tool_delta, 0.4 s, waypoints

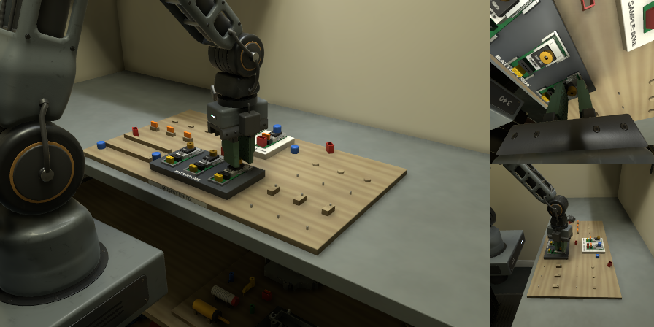R -18 367 802, 0 100 0, 83 0 55, 19. Base. Camera 426, -1 43 90, 100 2 0

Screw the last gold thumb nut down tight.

R500501500500500390500 B500500500
